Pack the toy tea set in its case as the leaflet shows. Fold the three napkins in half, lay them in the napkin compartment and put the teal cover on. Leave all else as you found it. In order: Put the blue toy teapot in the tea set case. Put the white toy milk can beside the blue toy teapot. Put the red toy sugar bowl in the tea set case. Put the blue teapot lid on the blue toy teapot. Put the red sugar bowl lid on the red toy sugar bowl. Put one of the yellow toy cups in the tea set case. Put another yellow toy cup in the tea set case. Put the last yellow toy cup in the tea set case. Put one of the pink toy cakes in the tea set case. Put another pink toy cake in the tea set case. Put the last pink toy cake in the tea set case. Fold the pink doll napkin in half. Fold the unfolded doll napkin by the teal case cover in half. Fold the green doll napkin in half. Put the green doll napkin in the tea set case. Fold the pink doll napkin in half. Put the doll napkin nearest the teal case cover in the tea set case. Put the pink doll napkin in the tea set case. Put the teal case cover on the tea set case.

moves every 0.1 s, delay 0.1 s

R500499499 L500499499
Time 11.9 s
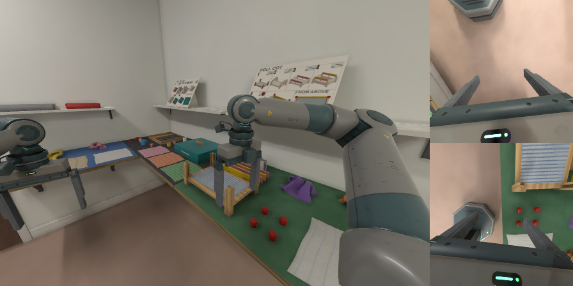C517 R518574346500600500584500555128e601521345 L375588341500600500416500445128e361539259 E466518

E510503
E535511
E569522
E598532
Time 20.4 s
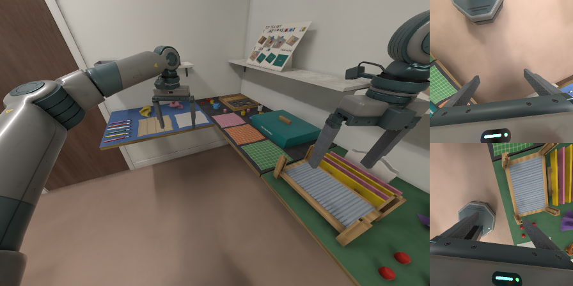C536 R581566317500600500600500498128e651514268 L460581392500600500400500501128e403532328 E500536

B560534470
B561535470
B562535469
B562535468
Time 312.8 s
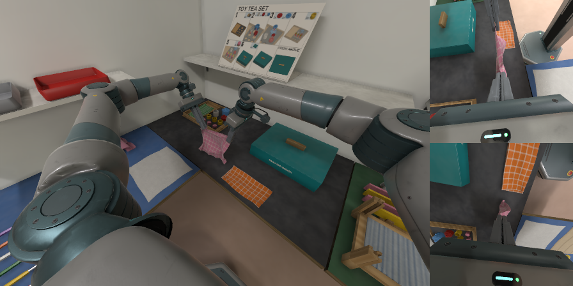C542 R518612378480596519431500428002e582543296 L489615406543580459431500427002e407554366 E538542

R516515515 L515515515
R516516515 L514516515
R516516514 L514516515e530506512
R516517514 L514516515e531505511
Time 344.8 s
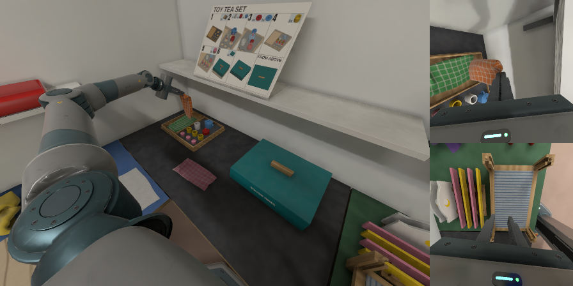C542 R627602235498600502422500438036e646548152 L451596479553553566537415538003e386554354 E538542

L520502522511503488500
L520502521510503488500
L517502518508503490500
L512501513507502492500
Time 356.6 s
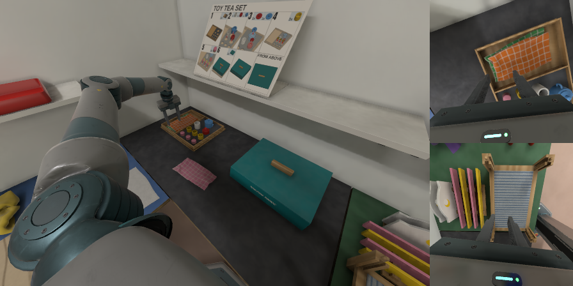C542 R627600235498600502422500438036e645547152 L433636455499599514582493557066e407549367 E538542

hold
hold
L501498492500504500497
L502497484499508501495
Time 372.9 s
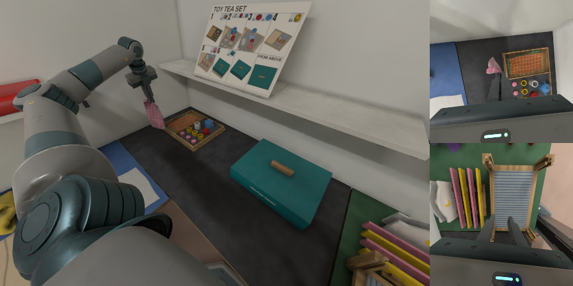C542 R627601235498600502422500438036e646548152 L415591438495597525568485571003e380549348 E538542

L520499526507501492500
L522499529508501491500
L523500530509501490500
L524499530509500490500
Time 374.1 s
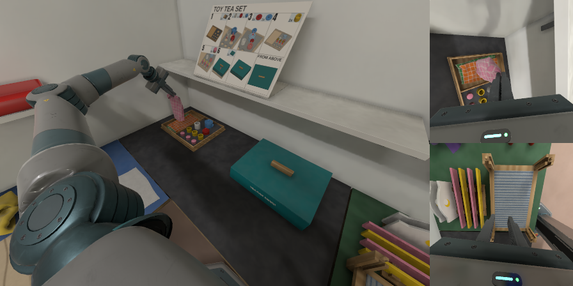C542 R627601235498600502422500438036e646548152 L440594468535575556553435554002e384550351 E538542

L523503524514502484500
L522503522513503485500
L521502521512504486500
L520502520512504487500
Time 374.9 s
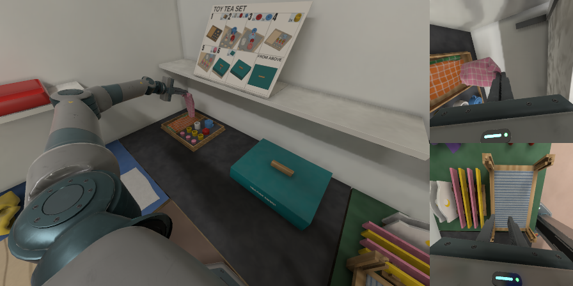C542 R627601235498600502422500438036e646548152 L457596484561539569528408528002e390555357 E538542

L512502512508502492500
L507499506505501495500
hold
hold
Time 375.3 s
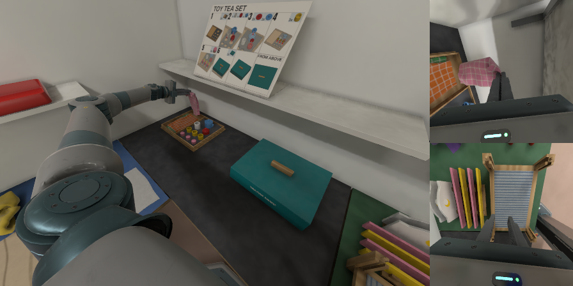C542 R627601235498600502422500438036e645548151 L460598488566528570520404520002e395562360 E538542

hold
hold
hold
hold
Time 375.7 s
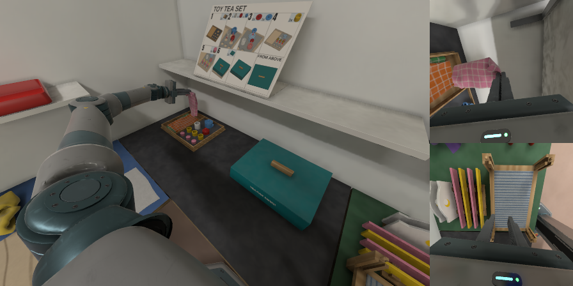C542 R627601235498600502422500438036e645548151 L460597488566527570519404520002e395563360 E538542

hold
L501498498
hold
L500498498
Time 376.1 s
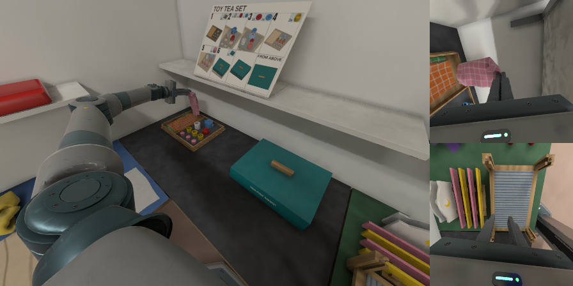C542 R627601235498600502422500438036e645548151 L461597488566527570519404520002e395563360 E538542

hold
hold
hold
hold
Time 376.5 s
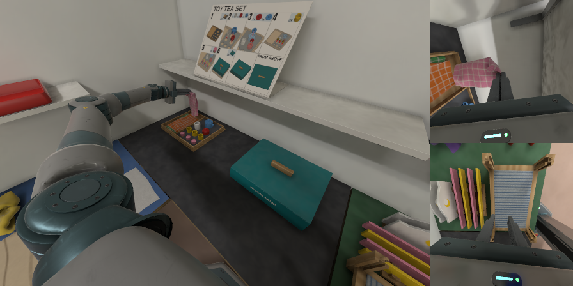C542 R627601235498600502422500438036e645548151 L461597488566528570519404520002e395563360 E538542

hold
hold
hold
L503500500
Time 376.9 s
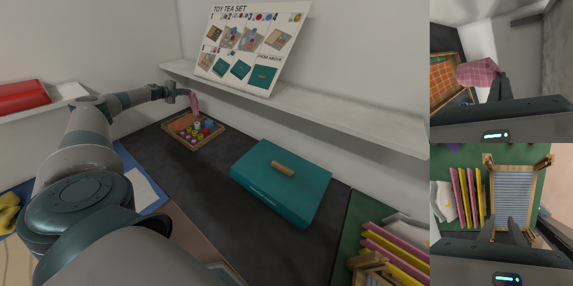C542 R627601235498600502422500438036e645548152 L461597488566528570519404520002e395563360 E538542

L506502501
L510506503501500499500
L512508504
L512510504
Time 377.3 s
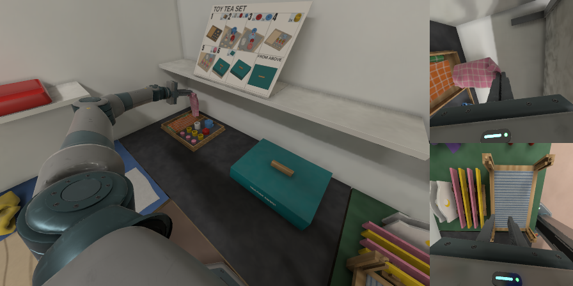C542 R627601235498600502422500438036e645548152 L463599489566527570519404519002e397564361 E538542

L509510503499500501500
L507511502498500502500
L503510501497500503500
L497510500496499504500
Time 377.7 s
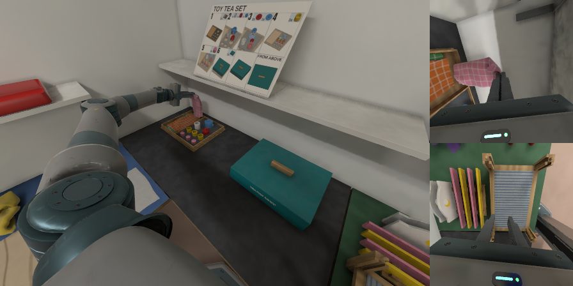C542 R627601235498600502422500438036e645548151 L466603491566529569520404521002e401566363 E538542

L490508499495499506500
L485506497494498507500
L482506494493499507500
L482506490492499508500
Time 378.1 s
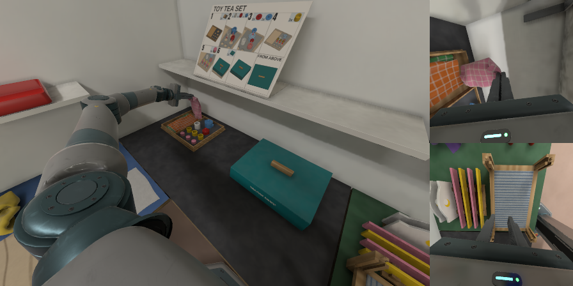C542 R627601235498600502422500438036e645548151 L463607490563538568526407527002e401563363 E538542

L480507486490500510500
L481510482489499511500
L481513480488499512500
L482516479489498512500
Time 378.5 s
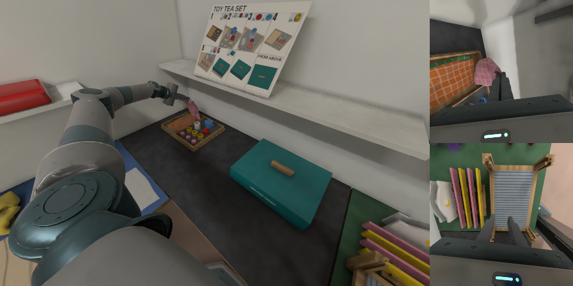C542 R627601235498600502422500438036e645548151 L456611486557553563537415538002e399557362 E538542

L482516479489498512500
L483517480489498512500
L484518480488499512500
L484520481488499513500e507489503
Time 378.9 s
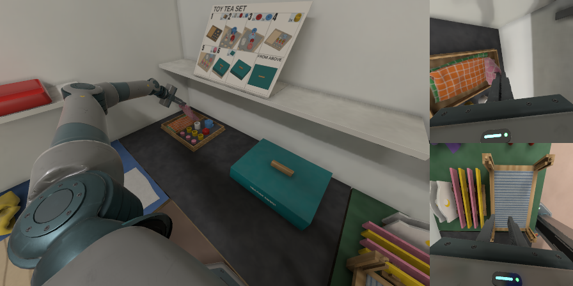C542 R627601235498600502422500438036e646548152 L449617479546569556548427550002e396552361 E538542

L485521481489499513500
L486521482489499513500
L485522482489499512500
L485522483488499513500e514501508
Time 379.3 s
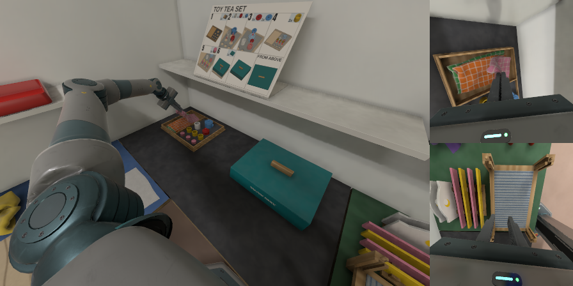C542 R627601235498600502422500438036e645548152 L444625473534582546557443559002e397549362 E538542

L486523483488499514500
L487523484487499515500
L487523484486499515500e528505516
L488524485485499515500
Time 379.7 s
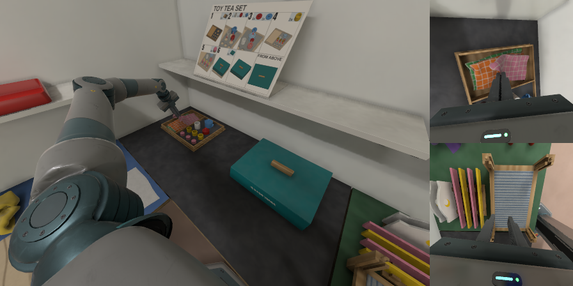C542 R627601235498600502422500438036e646548152 L439634467518593533565463567002e403549365 E538542

L488523485485500514500
L491519488487500512500
L493513491491500510500
L496506494495500506500
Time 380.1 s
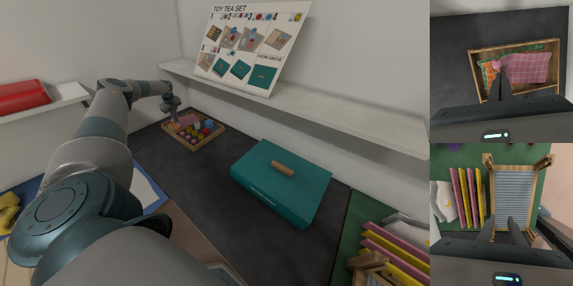C542 R627601235498600502422500438036e645548151 L435642463502599517569486571002e414552370 E538542

hold
hold
hold
hold
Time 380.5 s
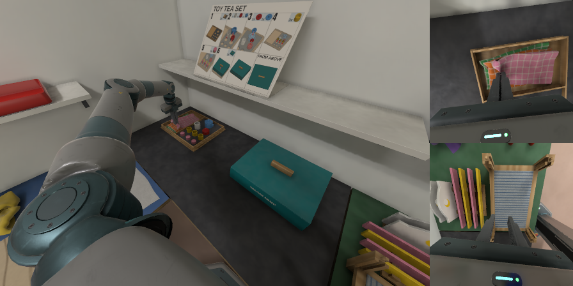C542 R627601235498600502422500438036e645548151 L434643462499599514569491572002e418553372 E538542

L500498499499500501527
L500498498498500502540
L500496498497500502537
L500495498496500502500
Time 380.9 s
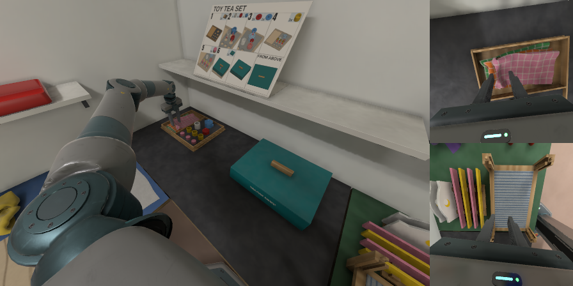C542 R627601235498600502422500438036e645548151 L434643462497599512569493572057e420553372 E538542

L500491497495500501500
L500488496496500500500
L500489496497500500500
hold
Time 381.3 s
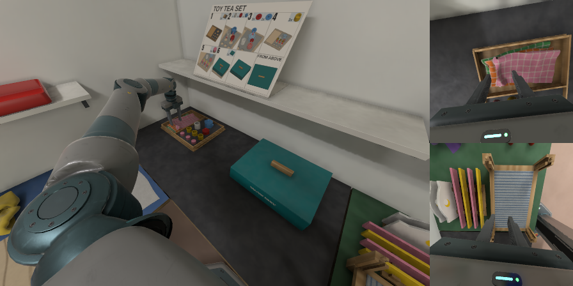C542 R627601235498600502422500438036e645548151 L434640461496600507569497572060e425554374 E538542

hold
hold
L500499499
L500499500501500500490
L502499507503500504500
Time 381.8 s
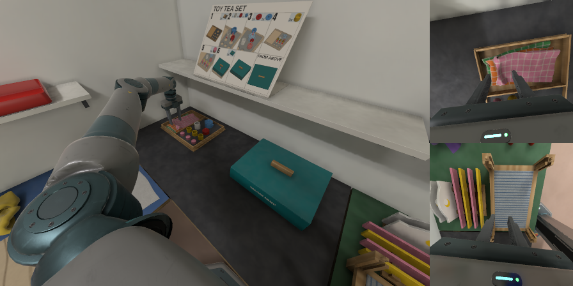C542 R627601235498600502422500438036e645548151 L434640461496600506569498572060e426554374 E538542

L504499513506500507490
L506500513
L505502509503500504500
L503506504
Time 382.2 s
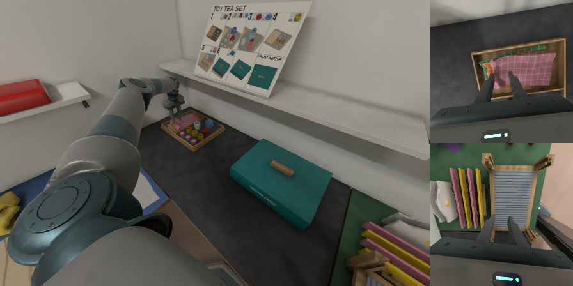C542 R627601235498600502422500438036e645548151 L435640465490599511569499572040e429554375 E538542

L502509501
L499511499
L499512498500500500503
L499512498
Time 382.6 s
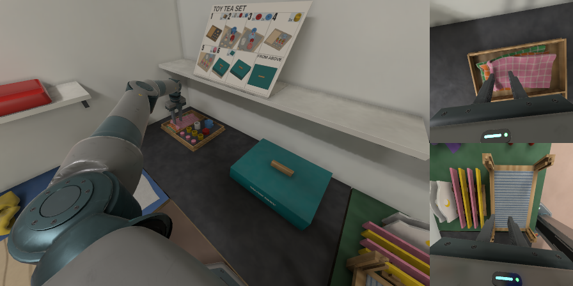C542 R627601235498600502422500438036e645548151 L436643466489599511569499572040e433557376 E538542

L499511497
L499509498
L499508498
L500506498
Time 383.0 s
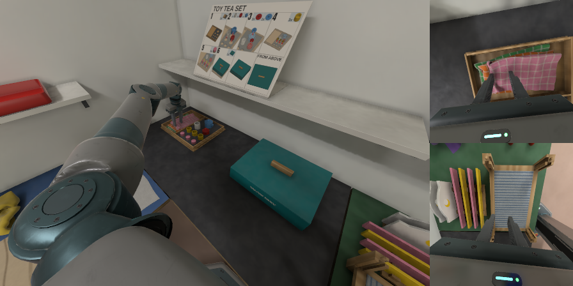C542 R627601235498600502422500438036e645548151 L435648466489599511569500572043e434560376 E538542

L500503498501500499505
L499501497
L498500497500500500504
L498500497
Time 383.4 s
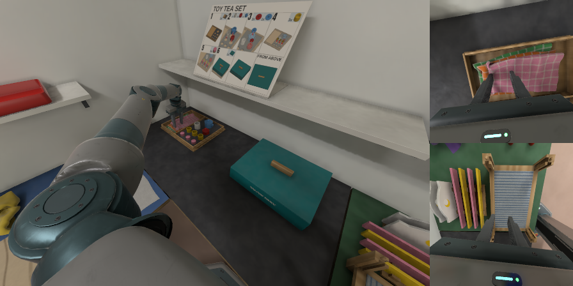C542 R627601235498600502422500438036e645548151 L435650466489599512569499572048e433561376 E538542

L498500497500500500504
L498500496
L497500496500500500504
L497500496500500500500
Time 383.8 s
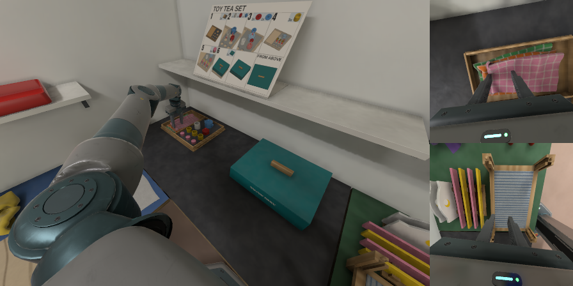C542 R627601235498600502422500438036e645548151 L435650465489599512569499572056e432560376 E538542

L497500496
hold
hold
hold
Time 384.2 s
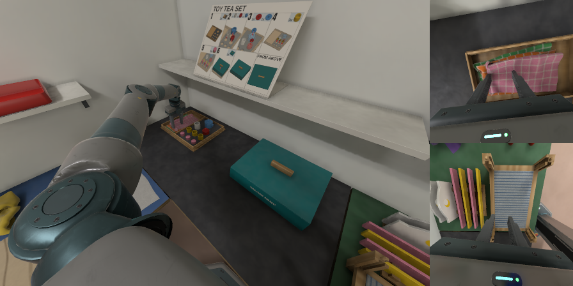C542 R627601235498600502422500438036e645548151 L434650464489599512569499572060e430559375 E538542

hold
L498497498
L498493498
L499487499
L500482498500501500503
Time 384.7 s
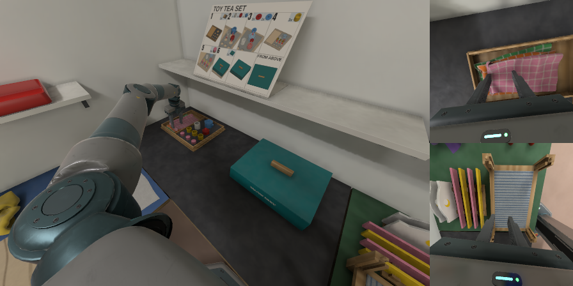C542 R627601235498600502422500438036e645548151 L434649464489599511569499572060e430559375 E538542

L499478492501504499500
L497476485501508498505
L496474478502513497500
L496475475502516497500
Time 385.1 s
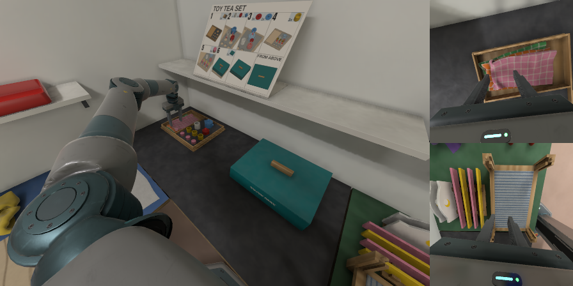C542 R627601235498600502422500438036e645548151 L433641461491599513574498567068e422553373 E538542

L497479477502514497500
L498484482502511497500
L499490489
L500495494500503499503
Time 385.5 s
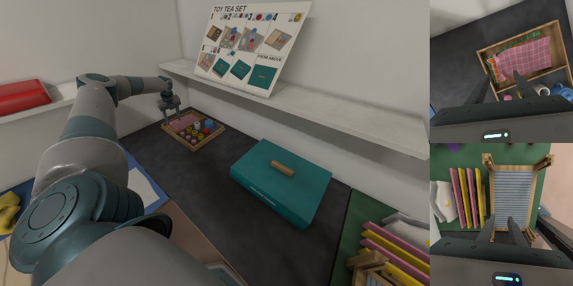C542 R627601235498600502422500438036e645548152 L433634454497598517584493554068e406547366 E538542

hold
L500498499
hold
hold
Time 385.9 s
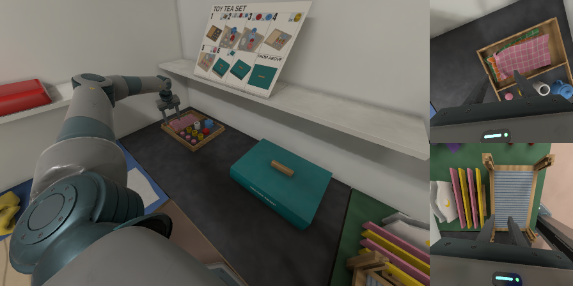C542 R627601235498600502422500438036e645548151 L432634454497599517585493553071e403547365 E538542

hold
L505496493502503500500
L510494487503507501505
L517490478506512502500
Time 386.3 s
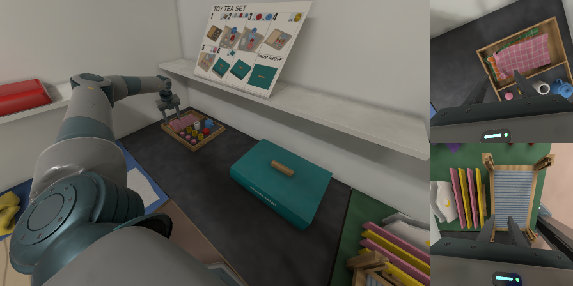C542 R627601235498600502422500438036e645548151 L433633452498598518586493551072e403547364 E538542

L522487471507516502503
L526485468508519502500
L527485467508519503504
L527485467508519503500
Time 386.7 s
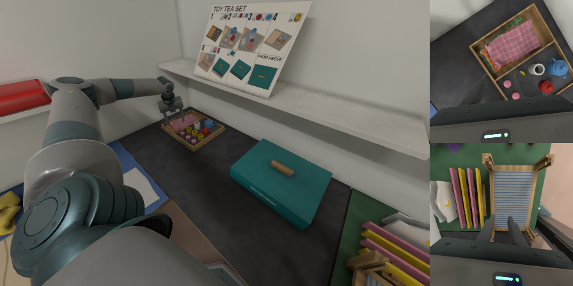C542 R627601235498600502422500438036e645548152 L441629443499596527594491532083e393547358 E538542

L527485467509519504504
L527485467509518504500
L527486467509518505503
L528486467508518505500
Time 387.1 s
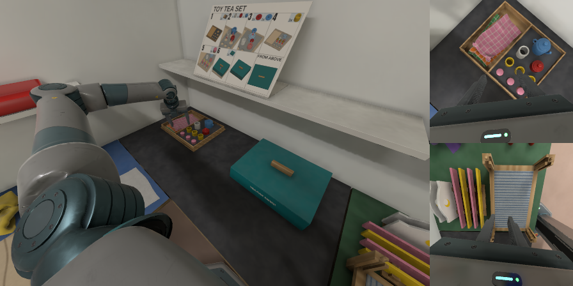C542 R627601235498600502422500438036e645548152 L451624431502592538599494509090e385549352 E538542

L530486467508518505506
L538490468506516502500
L547495469505514500505
L553498470504513498500
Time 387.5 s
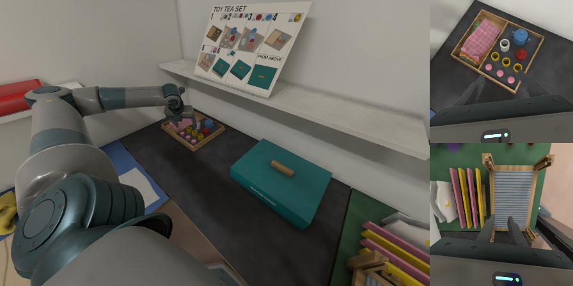C542 R627601235498600502422500438036e646548152 L463620420507588546599499487101e382551350 E538542

L555499470504512497505e520489516
L555498470504512497500
L554497470504512497505
L555498470504513497500
